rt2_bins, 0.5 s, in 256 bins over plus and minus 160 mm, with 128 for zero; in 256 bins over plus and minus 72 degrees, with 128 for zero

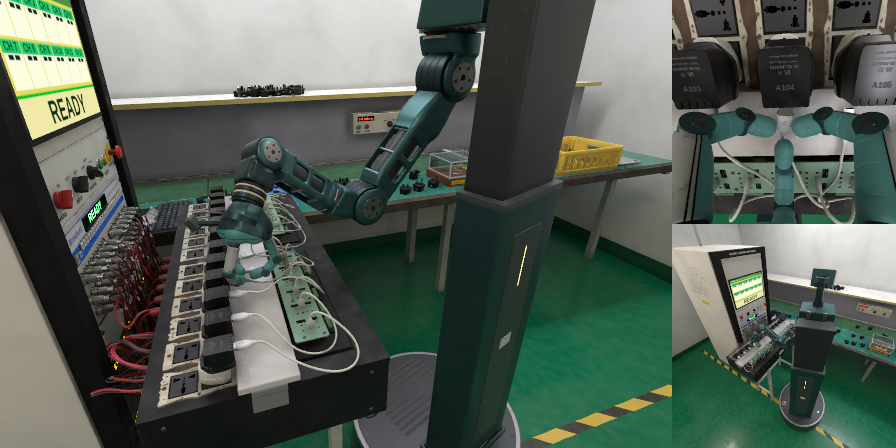R 103 524 157, 1 12 -99, 62 -78 -9, 17, tips 0 -17 137, 15 9 136, -13 8 135. Base. Camera -482 729 540, 74 -54 -41, -60 -80 -2

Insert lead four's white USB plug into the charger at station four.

0 131 127 133 114 134 134 233 128 128 128 128 128 128 128 128 128 128 128 128
